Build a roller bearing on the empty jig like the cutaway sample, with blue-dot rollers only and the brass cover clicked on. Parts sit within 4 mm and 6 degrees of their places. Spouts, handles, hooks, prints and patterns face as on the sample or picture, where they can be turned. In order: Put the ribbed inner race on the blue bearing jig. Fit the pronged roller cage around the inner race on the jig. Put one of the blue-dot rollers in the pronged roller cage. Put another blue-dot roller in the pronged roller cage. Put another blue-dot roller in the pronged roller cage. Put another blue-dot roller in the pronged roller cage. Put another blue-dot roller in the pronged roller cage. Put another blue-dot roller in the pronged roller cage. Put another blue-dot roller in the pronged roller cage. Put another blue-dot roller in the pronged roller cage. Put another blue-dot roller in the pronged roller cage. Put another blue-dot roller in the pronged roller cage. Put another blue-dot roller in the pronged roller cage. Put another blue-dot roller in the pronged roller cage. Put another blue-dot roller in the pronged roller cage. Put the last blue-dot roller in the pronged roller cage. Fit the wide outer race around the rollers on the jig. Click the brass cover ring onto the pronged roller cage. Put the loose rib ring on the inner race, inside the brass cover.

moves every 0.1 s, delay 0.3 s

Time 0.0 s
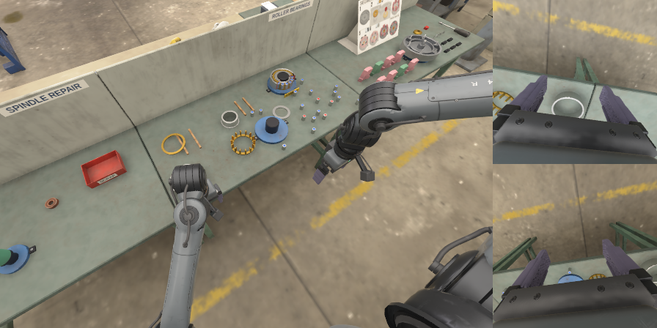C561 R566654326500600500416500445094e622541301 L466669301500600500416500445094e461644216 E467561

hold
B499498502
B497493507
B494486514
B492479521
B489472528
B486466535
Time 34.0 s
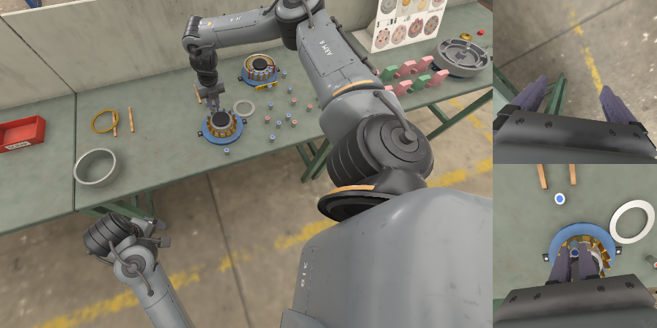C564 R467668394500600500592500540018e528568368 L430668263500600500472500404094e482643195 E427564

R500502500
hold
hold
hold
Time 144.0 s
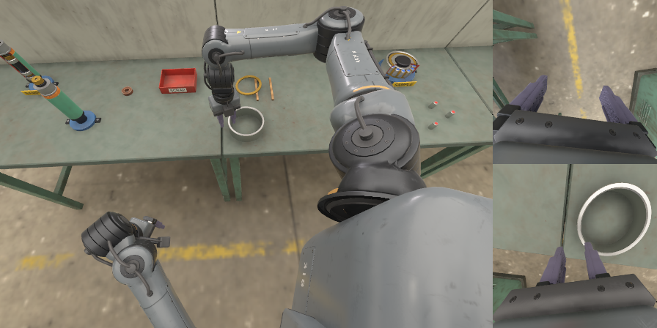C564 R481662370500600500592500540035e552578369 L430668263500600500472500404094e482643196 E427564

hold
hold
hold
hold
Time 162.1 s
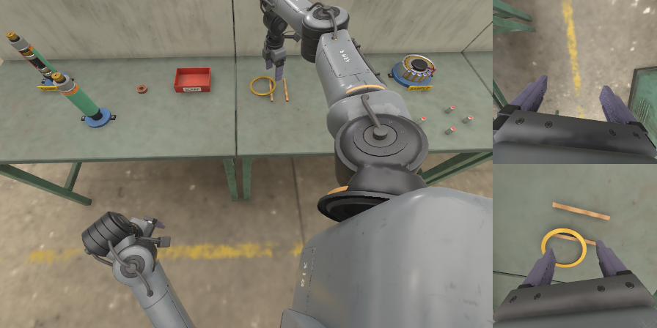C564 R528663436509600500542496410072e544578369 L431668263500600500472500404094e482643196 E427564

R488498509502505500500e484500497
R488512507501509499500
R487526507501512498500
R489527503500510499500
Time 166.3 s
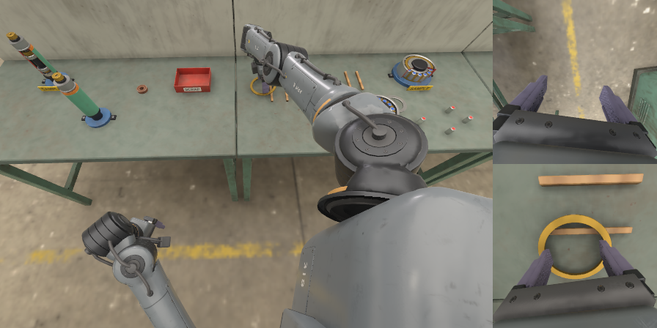C565 R519682441511599500520498402083e524594363 L430668263500600500472500404094e482643196 E427564

R527467490
R539478485499499501500
R546491482
R549499480500500501500
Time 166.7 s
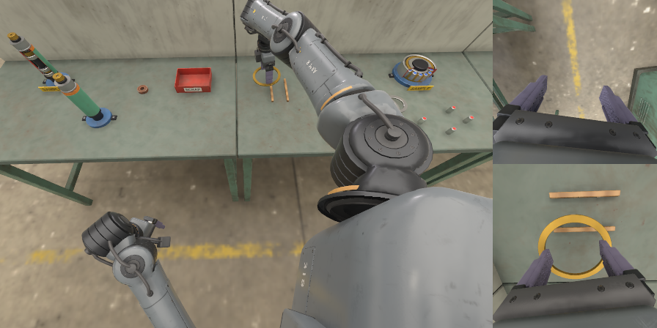C564 R523667440509600501519499402083e529581367 L430668263500600500472500404094e482643196 E427564

R548500480500500502500
R549500481
R550500481e550497483
R550500481500500501500e546491481
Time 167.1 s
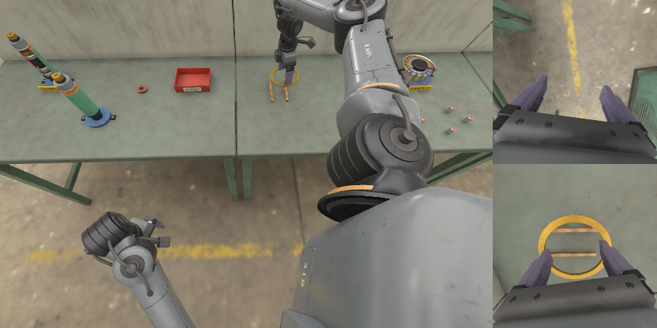C565 R543663432508600501520499402083e561572368 L430668263500600500472500404094e482643196 E427564

R550499482500500502500e540484480 Le500500500
R550499482e535478480
R550498482499501501500e530479480
R549499481499501502500e527485479
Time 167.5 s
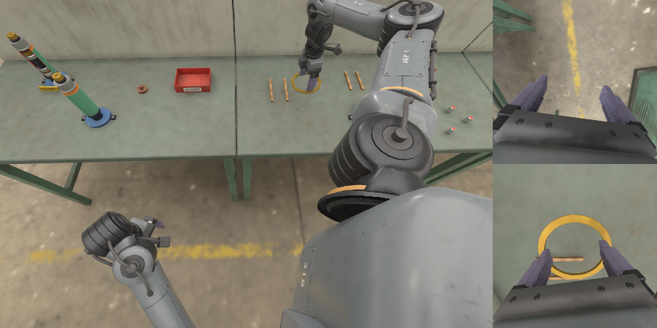C565 R565663423506600501520499402083e585571360 L430668263500600500472500404094e482643196 E427564

R549500481
R550499481500500501500
R550499482
R550500482500500501500
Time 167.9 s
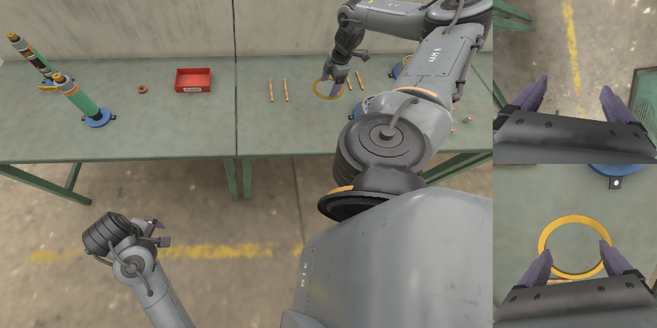C565 R587663415504600500520499402084e599563351 L430668263500600500472500404094e482643196 E427564

R550500481500500501500e518498480
R550499481500500501500e517499480
R550499481500500501500
R547501483500500501500
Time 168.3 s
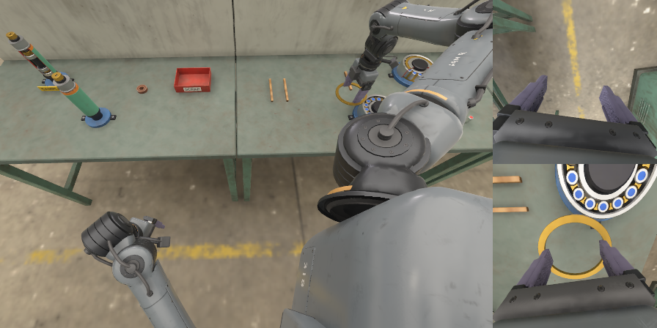C565 R609663407502600500520499402084e608560342 L430667263500600500472500404094e482643196 E427564

R543503484
R532505488
R519507493
R508505498500500500500
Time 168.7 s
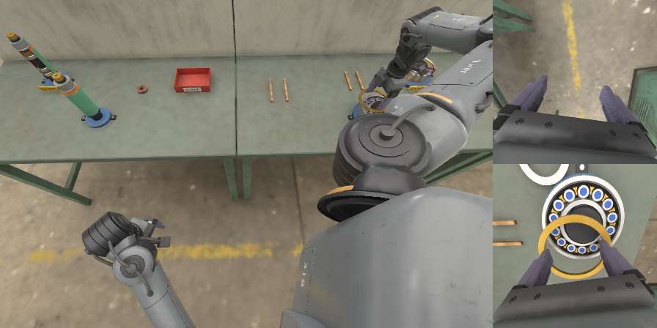C565 R631664399500600500520500402084e614560335 L430668263500600500472500404094e482643196 E427564

hold
hold
hold
hold
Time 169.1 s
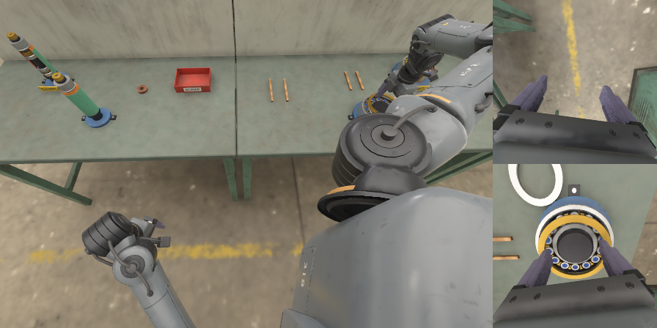C565 R638666397500600500520500402084e616562334 L430668263500600500472500404094e482643196 E427564

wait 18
R500503500
R501507500
R501509500
R500509500
R500508500
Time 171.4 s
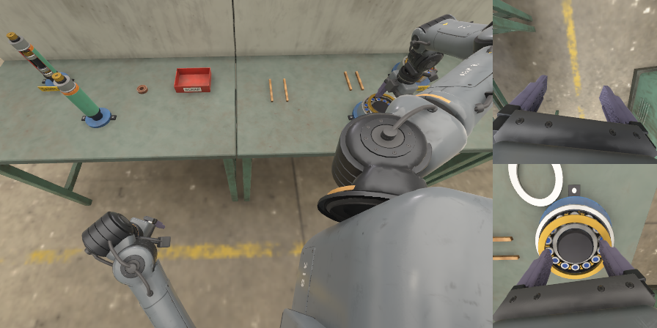C564 R638667397500600500520500402084e615562334 L430668263500600500472500404094e482643196 E427564

R500506500
R500504500
R500504500
R500507500
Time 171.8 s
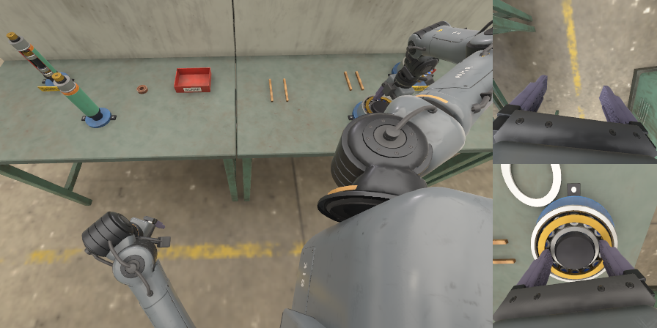C565 R638671396500600500520500402084e615565335 L430668263500600500472500404094e482643196 E427564

R500510500
R500513499500500500500
R500515500
hold
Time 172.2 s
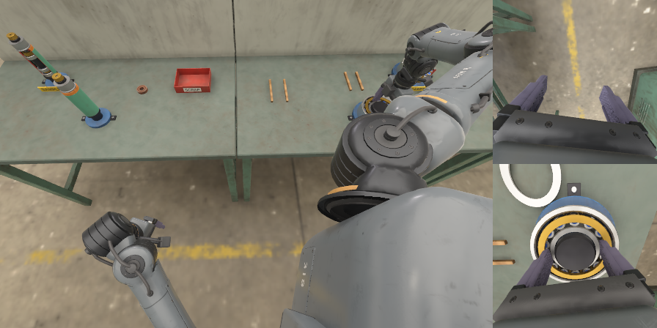C564 R638672396500600500520500402084e615565335 L430668263500600500472500404094e482643195 E427564

hold
hold
hold
R501508500
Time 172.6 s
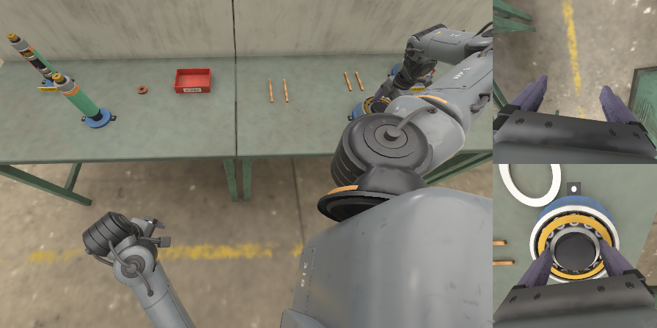C564 R638672396500600500520500402084e615565334 L431668263500600500472500404094e482643195 E427564

R501502500
R501500500
R501499500
hold
hold
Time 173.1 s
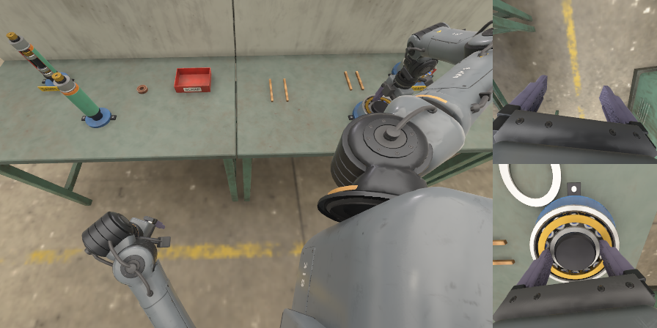C565 R638672396500600500520500402084e615565335 L430668263500600500472500404094e482643196 E427564

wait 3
R501500500500500500490
R501500500500500500490
R501500500500500500490
hold
R500500499500500500503
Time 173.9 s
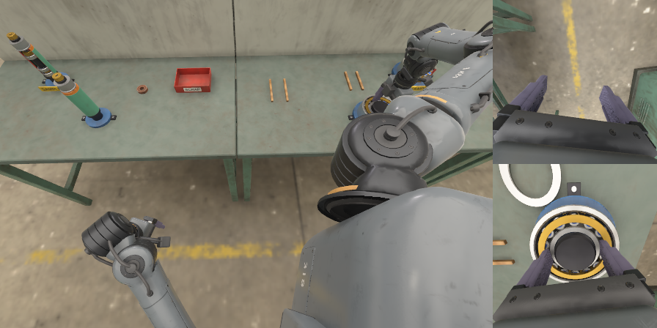C565 R638672397500600500520500402084e615565335 L430668263500600500472500404094e482643196 E427564

hold
hold
hold
hold
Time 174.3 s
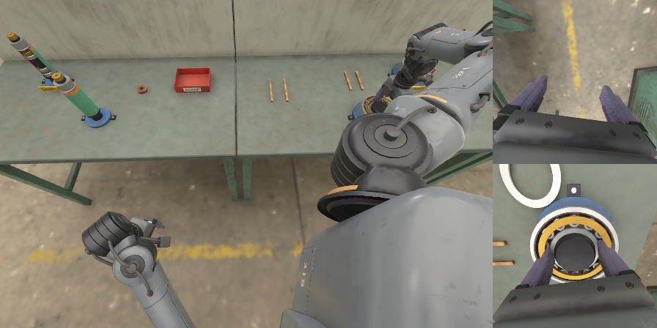C564 R639672396500600500520500402077e615565335 L431668263500600500472500404094e482643196 E427564

hold
hold
R499501499
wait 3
R500496500
R500491500
R500485500
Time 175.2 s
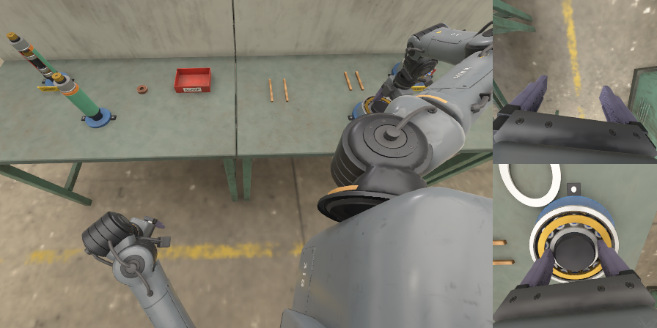C564 R638672396500600500520500402077e615565334 L430668263500600500472500404094e482643196 E427564

R500480500
R500483500
R500489500
R500495500
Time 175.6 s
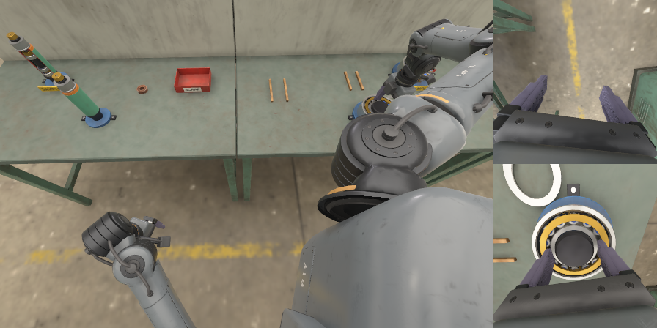C565 R638668396500600500520500402077e615562334 L430668263500600500472500404094e482643196 E427564

hold
hold
B496498496
B485495486
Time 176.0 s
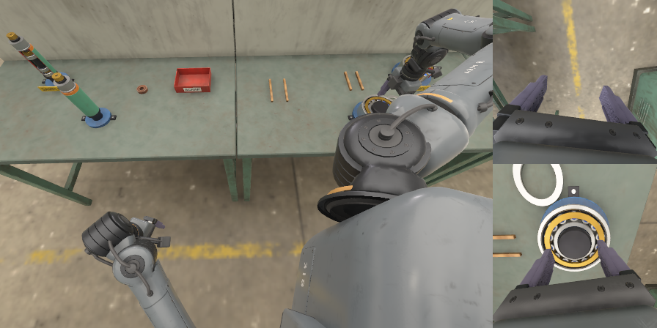C564 R638663396500600500520500402077e616559333 L430668263500600500472500404094e482643196 E427564

B471490473
B459485461
B452482455
B452482455
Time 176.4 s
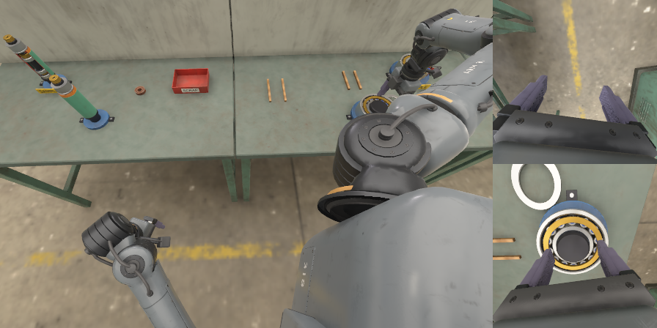C564 R638663396500600500520500402077e616559333 L430667263500600500472500404094e483644196 E427564

R499500500 B459484461
B471488471
B486494486
hold
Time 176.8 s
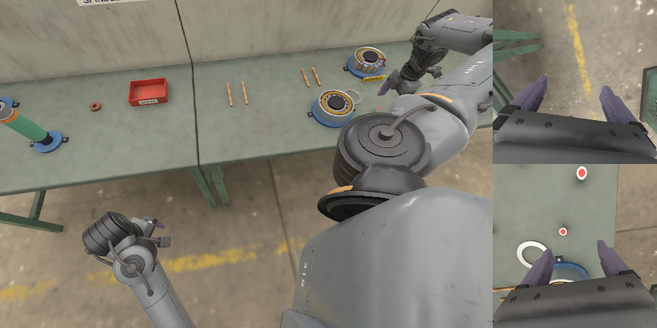C564 R639662396500600500520500402077e615559333 L431668263500600500472500404094e482643196 E427564

hold
hold
hold
hold
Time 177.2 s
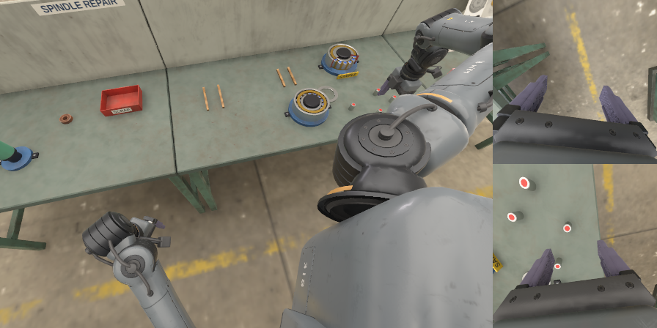C564 R639662396500600500520500402077e615559333 L431668263500600500472500404094e482643195 E427564

hold
hold
hold
R495500504500500500460
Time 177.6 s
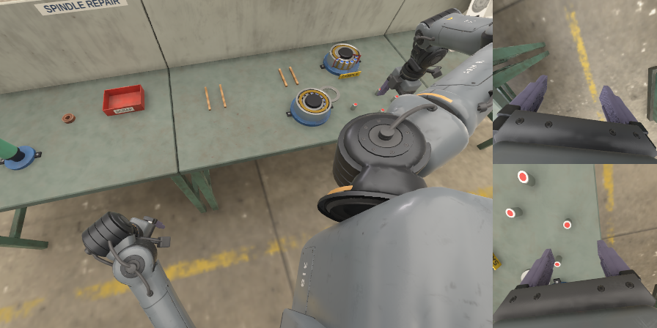C564 R638662396500600500520500402077e615559333 L431668263500600500472500404094e482643196 E427564

R487500510500500500460
R476500519500500500460
R467500527
R462500531
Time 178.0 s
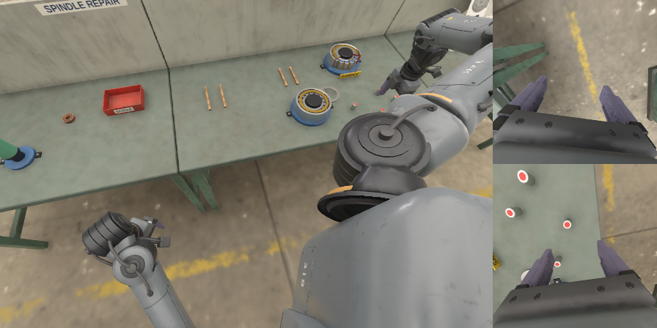C565 R638663397500600500520500402077e615559333 L431668263500600500472500404094e482643196 E427564

R459500532500500500468
R458500533
R457500534
R458502533
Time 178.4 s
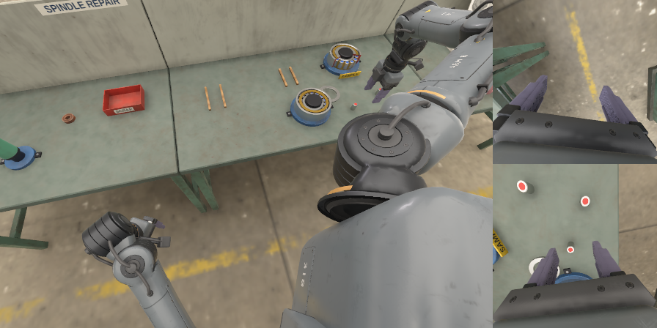C564 R624663407500600500520500402054e609560341 L430668263500600500472500404094e482643196 E427564

R459507532
R469520524
R480531516
R491528507
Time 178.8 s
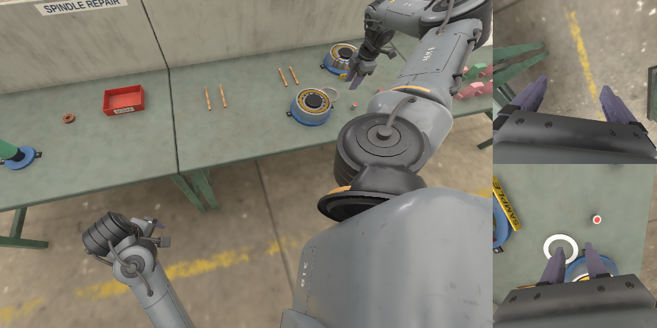C564 R605663422500600499520500402036e596564353 L430668263500600500472500404094e482643196 E427564

R498518502
R501509500
hold
R500500500
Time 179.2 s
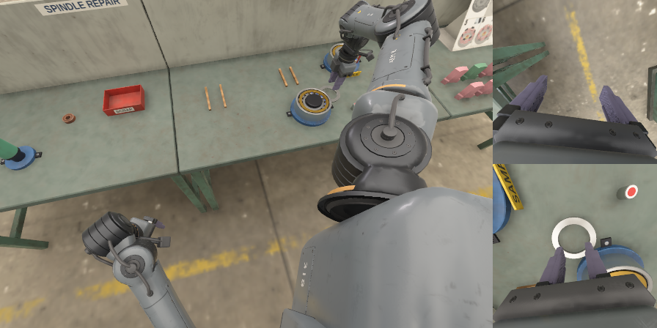C565 R595673430500600499520499402036e583571361 L430668263500600500472500404094e482643196 E427564

hold
R501501500
R501505500
R500510501
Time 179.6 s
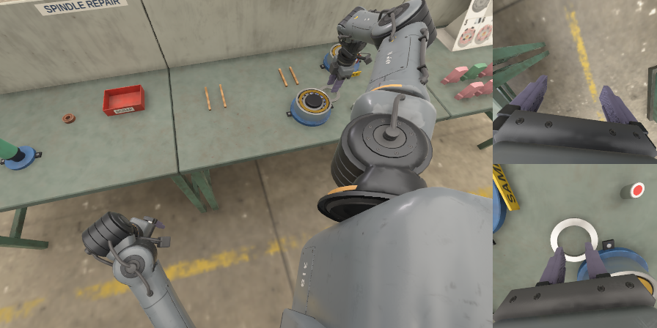C564 R595676430500600500520500402036e583572361 L430668263500600500472500404094e482643196 E427564

R500516501
R500520502501501500500
R501517502
R501511500500501500530
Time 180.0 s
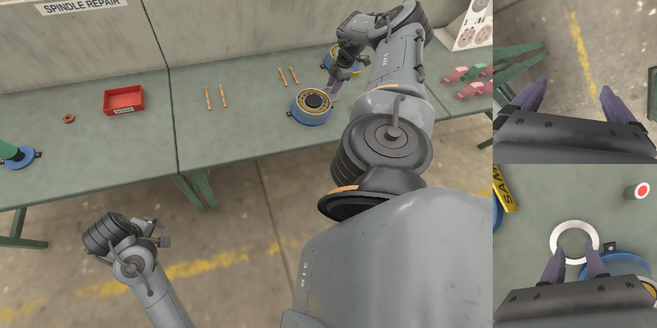C564 R596679430500600500520500402036e582573362 L430668263500600500472500404094e482643196 E427564

R501506499500500500500
R499502499500499500500
R500500500500499500500
hold
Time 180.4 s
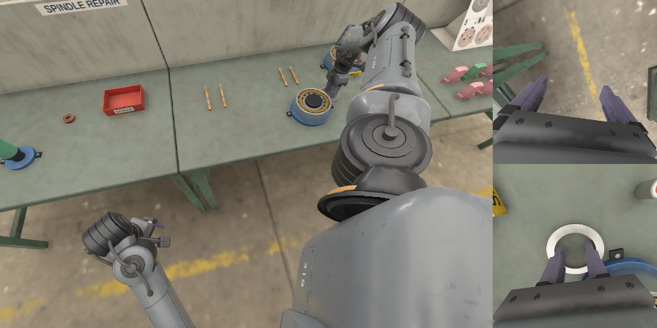C564 R596685430500600500519500402036e579574363 L430668263500600500472500404094e482643196 E427564

hold
hold
hold
hold
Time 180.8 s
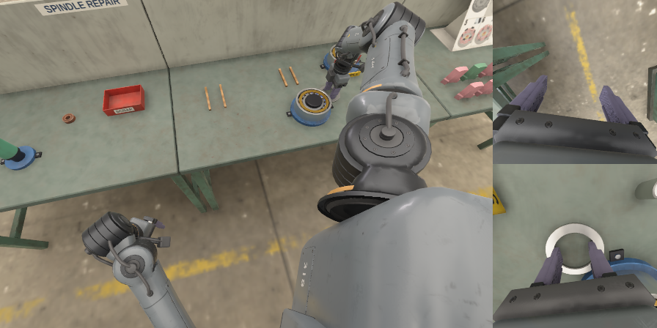C565 R596685430500600500520500402048e578574363 L430668263500600500472500404094e482643196 E427564

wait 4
R500495500
R500487500e505490498
R501475500e508481496
R500465500
R496458497
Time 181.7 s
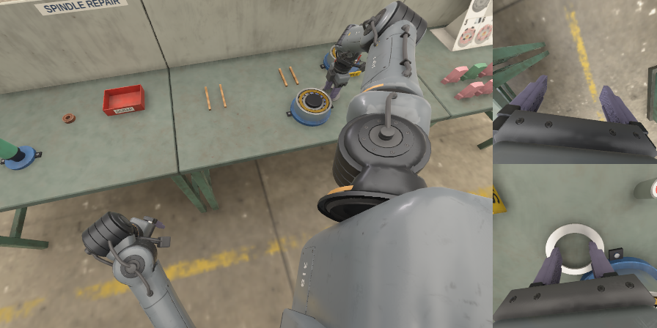C565 R596684430500600500520500402049e579574363 L430668263500600500472500404094e482643196 E427564

R490458492
R479470482
R469485472
R464495467
